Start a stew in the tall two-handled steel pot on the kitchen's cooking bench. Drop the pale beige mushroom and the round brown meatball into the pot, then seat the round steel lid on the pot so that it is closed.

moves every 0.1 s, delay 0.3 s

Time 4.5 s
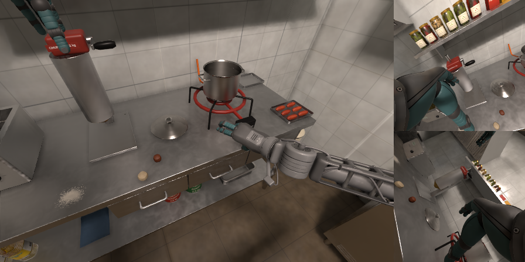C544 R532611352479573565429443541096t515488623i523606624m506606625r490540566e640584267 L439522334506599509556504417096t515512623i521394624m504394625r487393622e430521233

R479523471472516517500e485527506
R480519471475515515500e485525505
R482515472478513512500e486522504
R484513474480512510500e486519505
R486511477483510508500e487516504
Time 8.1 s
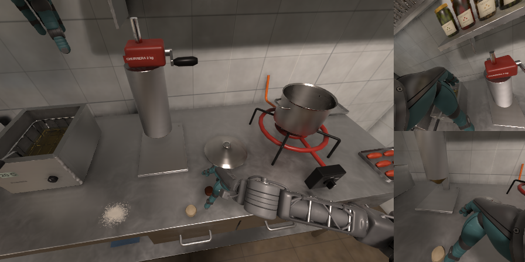C544 R510634318446584501501500600096t515488623i523606624m506606625r490540566e624612273 L439522334506599509556504417096t515512623i521394624m504394625r487393622e430521233

R487513511500499500500t500512500i501490500m500488500
R486517505500498500500t500506500i500495500m500494500
R488518496500498500500t500505500i500496500m500495500
R495513484500498500500t500504500
R501506475t501514500i500493500m500494499r500500498
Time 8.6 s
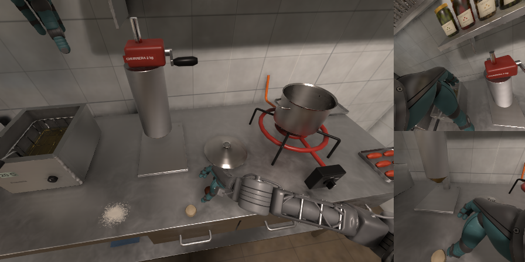C544 R507638321446584500500500600073t515502624i524589625m506592625r490540566e620616274 L439522334506599509556504417096t515512623i521394624m504394625r487393622e430521233

R505503474500499500500t500505500i500497500m500497500r500500499
R505504478t500498500i500502500m500499500r500500501
R503506485500499500500i500504500r500500501
R501507491
R500505496
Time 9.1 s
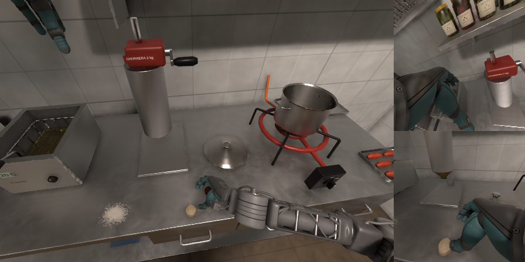C544 R505643314446584499497500600053t516515624i524581625m506584625r490540565e620619271 L439522334507599509556504417096t515512623i521394624m504394625r487393622e430521233

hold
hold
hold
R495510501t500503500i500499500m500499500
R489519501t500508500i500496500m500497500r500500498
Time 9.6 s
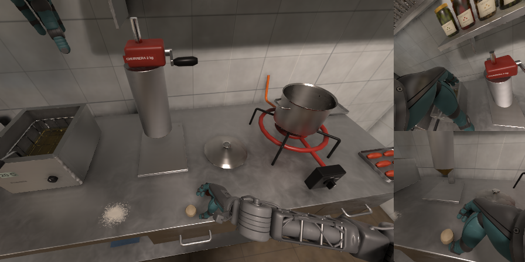C544 R506646309446584498497500600061t515509624i524585625m506585625r490540566e622619269 L439522334506599509556504417096t515512623i521394624m504394625r487393622e430521233

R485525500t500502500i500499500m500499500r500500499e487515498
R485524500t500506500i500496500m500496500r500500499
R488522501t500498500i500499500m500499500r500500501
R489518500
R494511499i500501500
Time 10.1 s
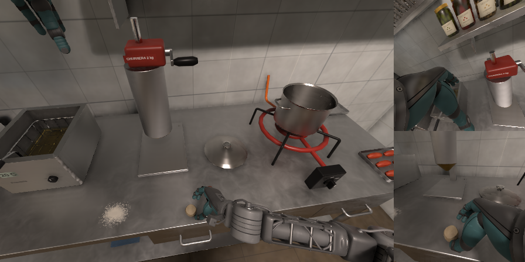C544 R501653309446584498497500600055t515513625i524583625m506583625r490540565e619623268 L439522334506599509556504417096t515512623i521394624m504394625r487393622e430521233

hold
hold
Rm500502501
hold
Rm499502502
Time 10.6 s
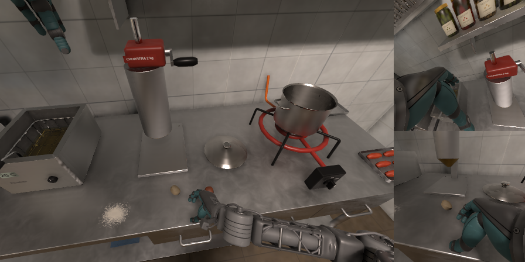C544 R498658310446584499497499600055t515512625i524582625m507581624r490540566e614628267 L439522334506599509556504417096t515512623i521394624m504394625r487393622e430521232

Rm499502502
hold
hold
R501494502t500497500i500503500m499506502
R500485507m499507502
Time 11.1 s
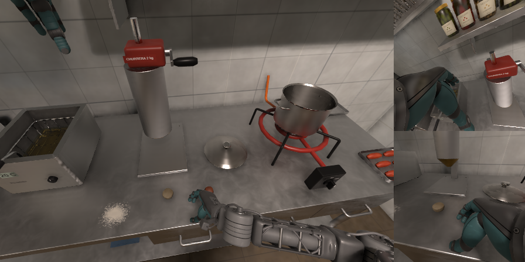C544 R498658310446584499497499600055t515512625i524582625m507581625r490540566e614628267 L439522334507599509556504417096t515512623i521394624m504394625r487393622e430521232

R489478517t500497500m500505500
R476478525m500500499
R469479529m500498499e464505523
R470482528m500498499e466502523
R477489524
R482496517
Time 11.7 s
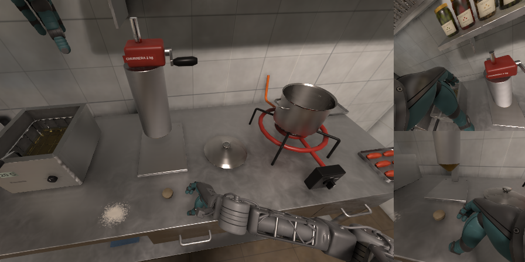C544 R494651316446584498497500600062t515509625i524585625m506587626r490540566e609628272 L439522334507599509556504417096t515512623i521394624m504394625r487393622e430521233

R489500509
hold
hold
hold
hold
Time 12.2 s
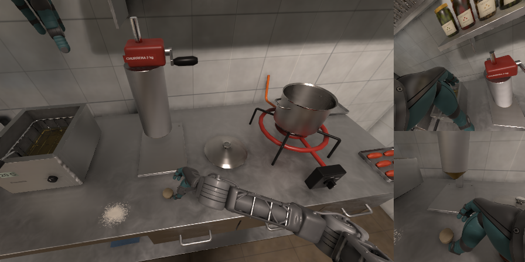C544 R482646326446584498496500600062t515508625i524585625m506585625r490540566e596629280 L439522334506599509556504417096t515512623i521394624m504394625r487393622e430521233

hold
R495508500t500502500i500498500m500499500
R489517500t500507500i499496500m500497500r500500499
R484523499t500502500i500499500m500499500r500500501
R484522499t500506500i500497500m500496500r500500499
R487520499t500499500i501500500m500499500r500500501
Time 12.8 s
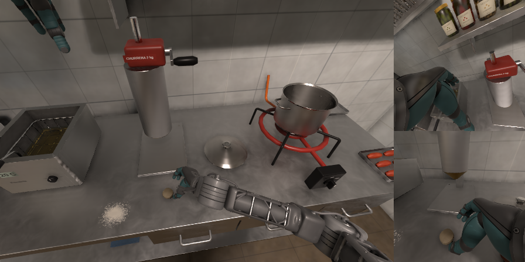C544 R482647326446584498497500600061t515509625i524585625m506585625r490540566e595629280 L439522334507599509556504417096t515512623i521394624m504394625r487393622e430521233

R490516499i500499500
R494510499i500501500
hold
Rm500501501
hold
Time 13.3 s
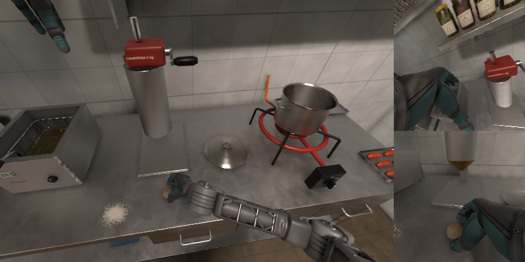C544 R475657326446584498497500600054t515513625i524582625m506582625r490540566e589634277 L439522334506599509556504417096t515512623i521394624m504394625r487393622e430521233

R500502499499500500500t500505500i500495500m500496501
hold
Ri500495500m500495501
Rt500504500i500495500m500495500
Rt500504500i500495500m500495500
Rt500504500i500495500m499495500
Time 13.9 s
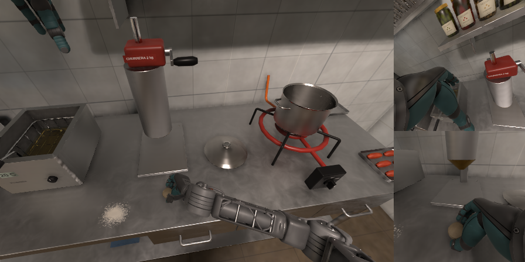C544 R474658326446584499497499600048t515516625i524578625m507579625r490540566e588634277 L439522334506599509556504417096t515512623i521394624m504394625r487393622e430521233

Rt500501500i500499500m499495500
Rt500499500m499495500
Rm500495500
Rm500495500
Rm500495500
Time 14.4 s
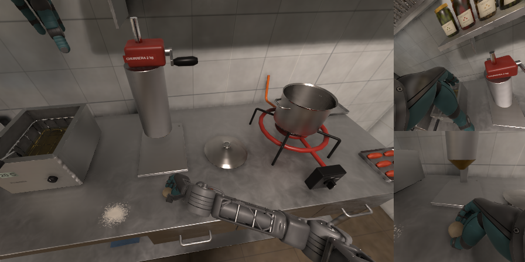C544 R474658326446584499497499600041t515518625i524574626m507574625r490540566e588634277 L439522334506599509556504417096t515512623i521394624m504394625r487393622e430521233

Rm499498500
Rt500506499i499498500r500500499
Rt501511498i499495499m499497499r500500497
Rt501514498i499494499m499495499
Rt501512498r500500497
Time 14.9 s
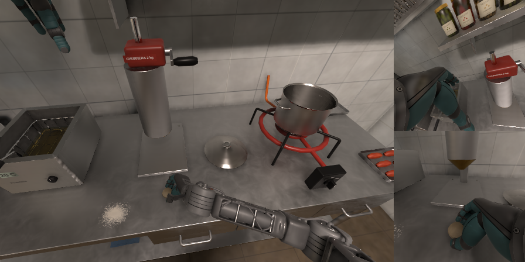C544 R474658326446584499497500600040t515517625i524574625m507570625r490540566e588634277 L439522334506599509556504417096t515512623i521394624m504394625r487393622e430521233

Ri500494499m500494498r500500497
R501503499i500493499r500500497
Rt500510498r500500497
R502500499
R506490502r500501497
R512477507e510489508
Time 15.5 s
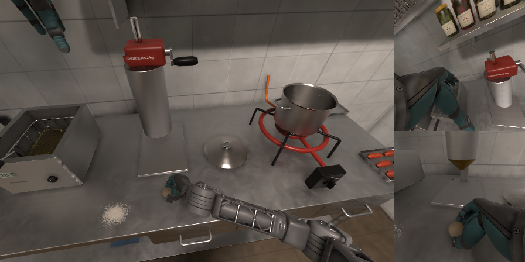C544 R474658326446584499497500600035t515521624i524572625m507570625r490540561e588634277 L439522334506599509556504417096t515512623i521394624m504394625r487393622e430521233

R522466515500501500500t501507499i499496499m499497499r500501498e518483511
R532463520500502500500m499497500r500501498e524480510
R538465522500505500500r500501499e527481507
R541467523500507500500r500501499e527482505
R541468524500509501500e526482503
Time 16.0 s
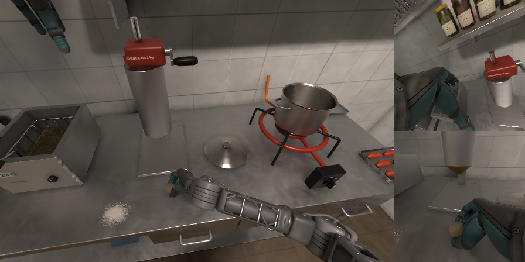C544 R479650329446584499497500600035t514520624i524572625m507569624r490541557e592631280 L439522334506599509556504417096t515512623i521394624m504394625r487393622e430521233

R542469524500511501500
R542470523501512500500
R542471523501513500500
R543471524500514500500
R543471524500514501500e519482500
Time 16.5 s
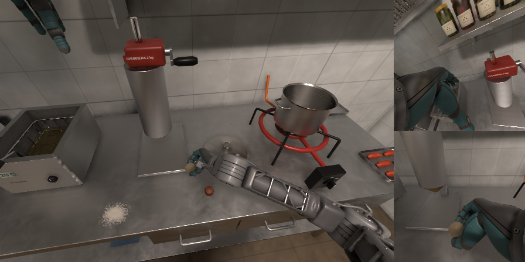C544 R499633341445584506510500599035t515520624i524572625m506569625r490543556e605621282 L439522334507599509556504417096t515512623i521394624m504394625r487393622e430521233

R543471523501515501500e518481500
R543471523501515500500
R543471523501516500500
R543472523501516500500
R543472523500516501500
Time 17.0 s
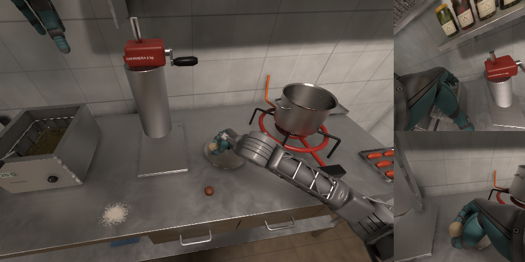C544 R521618353447583520534499594035t515520624i524572625m506569625r490543556e615612282 L439522334507599509556504417096t515512623i521394624m504394625r487393622e430521233

R544472523500516501500
R543472523501516500500e506485503
R544473523501516500500e505484504
R544473523501516500500e504486504
R544474523500516500500
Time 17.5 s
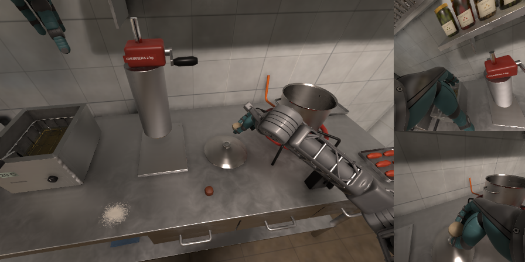C544 R544604365454582534559500581035t515520624i524572625m506569625r490543556e620605282 L439522334507599509556504417096t515512623i521394624m504394625r487393622e430521233

R544475523501515500500
R545476523501514501500
R546477523501513501500
R546478524500512500500
R547481524500511500500e499486506
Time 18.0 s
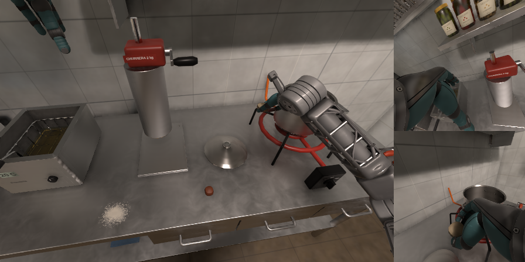C544 R567590377464581546579499562035t515520624i524572625m506569625r490543556e621599285 L439522334506599509556504417096t515512623i521394624m504394625r487393622e430521233

R548484525501511500500e500488504
R550488525501509500500e500488504
R549492525501507500500t501508499m501496498
R549499525t501509499i499495499
R546505524t501510498i499494499m500495498
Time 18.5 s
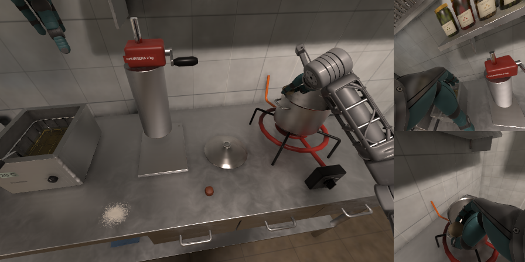C544 R592580389474581553590500544035t515520624i524572625m506569625r490543556e621592287 L439522334506599509556504417096t515512623i521394624m504394625r487393622e430521233

R537509519t501511498
R526508514
R513506508
Rt501507499i499496499m500497499
hold
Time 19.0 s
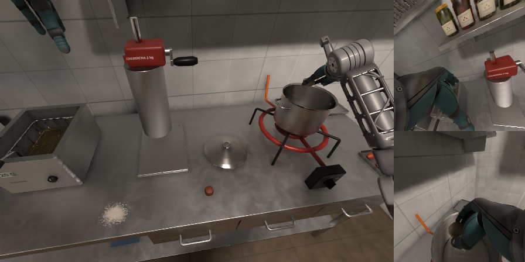C544 R615580401477580555592500539035t515520624i523572625m506569624r490543556e620589289 L439522334507599509556504417096t515512623i521394624m504394625r487393622e430521233

R500500500500501500500
Rt500507499
hold
R500501499
R500506499496500499500
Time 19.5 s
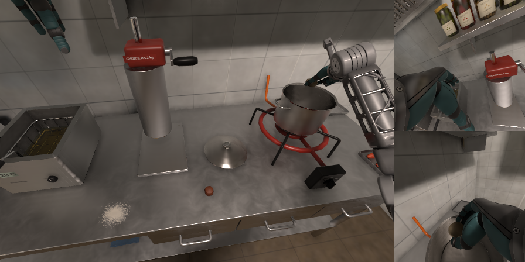C544 R619581403477580555592500538035t515520624i523572625m506569624r490543556e620589289 L439522334506599509556504417096t515512623i521394624m504394625r487393622e430521233

R501513499492500499500
R501522499488501499500
R502530498485501499500
R501537498484501498500
R502540498485501498500
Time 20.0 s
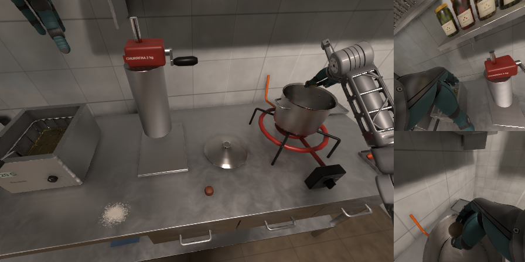C544 R619584403478583551593501538035t514520624i523572625m506569624r490543556e619589290 L439522334506599509556504417096t515512623i521394624m504394625r487393622e430521233

R501541499488501498500
R501539500491500499500
R500533500494500499500e497504502
R500525500496500500500t500506500i500497500m500498500
R500513500t500502500i500499500m500499500
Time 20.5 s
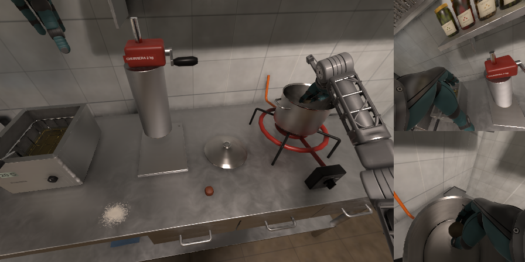C544 R620602401481594529593508535035t514520624i523572625m506569624r490543556e613590293 L439522334506599509556504417096t515512623i521394624m504394625r487393622e430521233

R500505500499500500500t500499500i500501500m500501500
Rt500497500i500503500m500503500
Rt500495500i500505500m500505500
Rt501494500i500507500m500510500r500498504
Rt501496500i500505500m500508500r500499505
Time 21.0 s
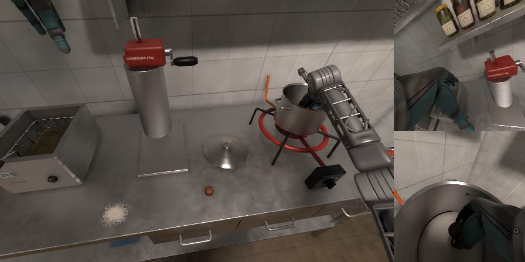C544 R620613401481596523593510534037t514519625i523573625m506570625r490543556e612592294 L439522334506599509556504417096t515512623i521394624m504394625r487393622e430521233

Rr500500506
Rr500499506
hold
Rr500499503
Rt500501500
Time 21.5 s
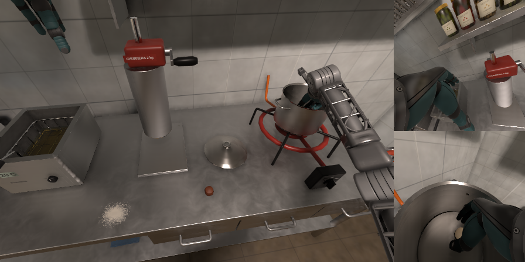C544 R620613401481596522593510534052t515513625i523580625m506580625r490542561e612592294 L439522334506599509556504417096t515512623i521394624m504394625r487393622e430521233

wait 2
R500488500502500500500t500495500i500505500m500505500
R500474500504500500500
R500458499507500501500
R500449499509500501500
R498443498509500501500
